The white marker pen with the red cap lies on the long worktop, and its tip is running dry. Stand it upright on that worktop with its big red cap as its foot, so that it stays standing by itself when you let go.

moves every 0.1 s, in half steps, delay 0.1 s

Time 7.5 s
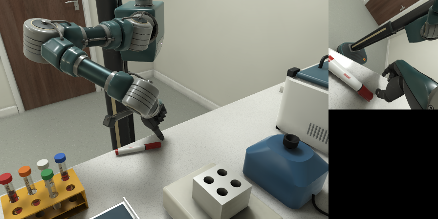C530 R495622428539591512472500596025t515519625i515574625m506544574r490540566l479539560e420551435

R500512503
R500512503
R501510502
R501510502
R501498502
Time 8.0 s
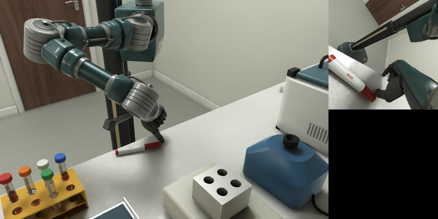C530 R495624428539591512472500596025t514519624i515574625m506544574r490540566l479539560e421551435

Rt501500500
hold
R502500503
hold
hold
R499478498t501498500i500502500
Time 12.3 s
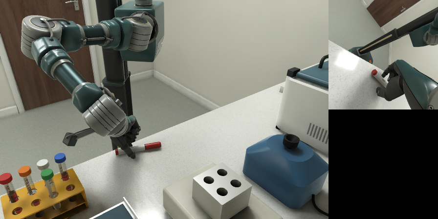C530 R475624409535593509474500597016t515525624i515568626m506544574r490540566l479539560e418550437

Rt501509497i501490497m500500499r500500498l500500499
Rt500502500i500496500m500500501r500500499l501500500
Rt500502501
Rt500506499i501494498m500500499l500500499
Rt502518493i503483492m500500497r500500497l500500498
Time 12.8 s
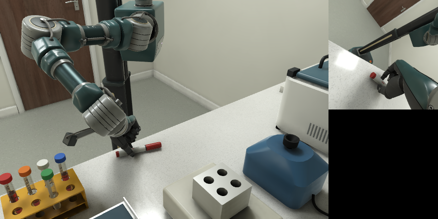C530 R475624409535593509474500597006t515531624i515561626m506544575r490540565l479539559e418550437

R503496500500498503500t502521491i503481491l500500497
R504482502495496503500t502519493i503483493m500500497r500500497
R505468504489492505500t502522491i504480491m500500497r500500497l501501497
R505460504481486511500t502524490i504478490m500500497
R510462503476480514500m500500497r500500497l501501498
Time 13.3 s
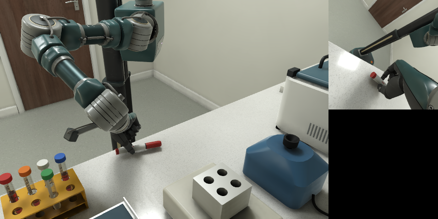C530 R476621409533594507472503596003t515533623i517559624m506544570r490540562l479539556e418548438

R514466500471478515500t504524491i502475489m500500497r500501497l500500498
R518470497471478515500m500500497l500500498
R522472497471478515500t506523492i502477490m500500497r500501498l500500498e515490490
R527474496473478517500t505522492i504479491m500500497l500501499e519494485
R528474495471478515500t504519493i503482492r499501499l500501499
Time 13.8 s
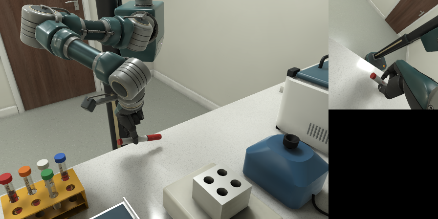C530 R479613407521597489453519586003t514533623i516559625m506544566r490541558l479540552e420543438

R530476494471476515500t504516494i502484493m500501498r499501499
R531478493471476515500t503515495i502485494l500501499
R533482492473478517500r500501499e537480479
R533484492471478515500t502518494i503482493e541474481
R535484490470478516500r500501499e541476481
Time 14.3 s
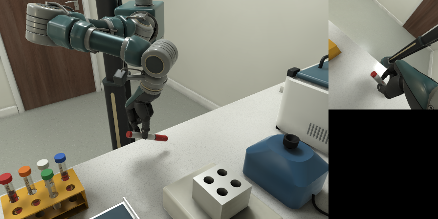C530 R486607404512594469433531568004t516533624i516559625m506545563r490542556l478542551e427539433

R535484490470478516500t502519493e543474482
R536486489471478515500e545480481
R536488489471478515500e545482481
R535488490471478515500e549476486
R533490492471478515500e554468489
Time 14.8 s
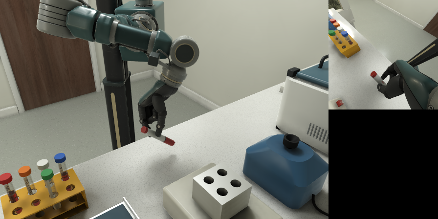C530 R494603400507585448418535545004t516533624i516559625m506545563r490543556l478542551e438534428

R532492490471476515500e554474489
R532494490471476515500e554476489
R530494491471478515500e552480491
R529496492471478515500e557478494
R526498492471476515500e555480495
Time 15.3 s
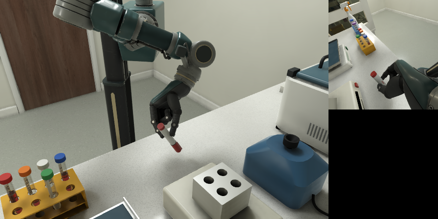C530 R503601396509571430406530518004t516533624i516559625m506545563r490543556l478542551e452527426

R521498492471476515500e559476500
R520500493471478515500e557484497
R517500496471478515500e560486499
R515504497471478515500e564486501
R510504498469476515500e571482507
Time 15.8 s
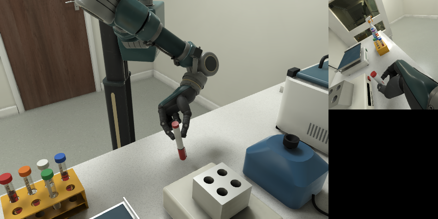C530 R509600393516553417402518493004t516533624i516559625m506545563r490543556l478542551e466522425

R506504501471478515500e573484510
R501504502476482512500t501518493i503481492
R500504503484488509500
hold
R498498501498498501500
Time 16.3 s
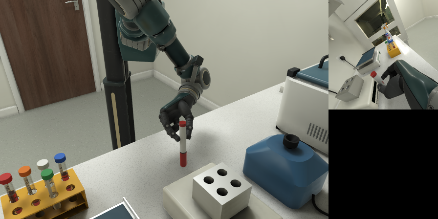C530 R511601393526537411404503474004t516533623i516559625m506545563r490543556l478542551e481520426

Rt501520493i503480492
R498498504
R498500504e507498503
R500504503501500504500e519498503
R500508503500500507500t502518493i504481492e528498505
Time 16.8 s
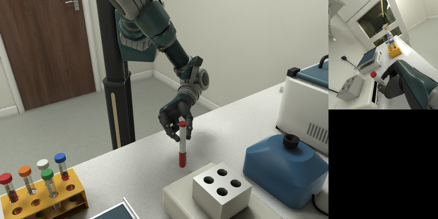C530 R511601392526536411404502473004t516533624i516559625m506545563r490543556l478542551e482520426

R500510503499500506500e528498505
R498508501t501517494i503482493e521498505
R498504501
R497506502t502518494i502481492
R498506504
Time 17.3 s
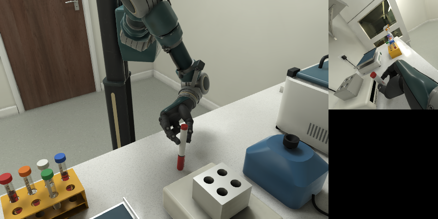C530 R511604392525537410404499473004t515533623i516559625m506545563r490543556l478542551e488520427

R500508503
R500508503
R500508503
R498506504t502517494i503482493
R497498502
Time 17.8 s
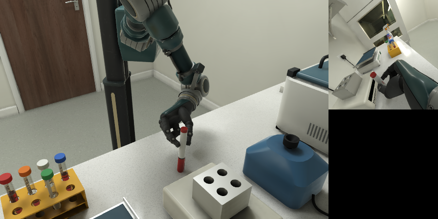C530 R511606392525537410404499473004t516533624i516559625m506545563r490543556l478542551e489522426

hold
hold
R500498503
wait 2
Rt501511497i502489496
Rt500502500i500498500
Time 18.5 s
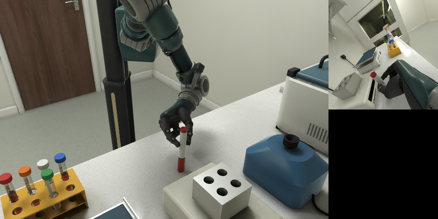C530 R511606392525537411404499473004t515533624i516559625m506545563r490543556l478542551e488521426

Rt500499500i500501500
Rt500499500i500501500
Rt500498499i500502499
Rt500498500i500502500
Rt500493500i499508500m500499503r500499502l500499502
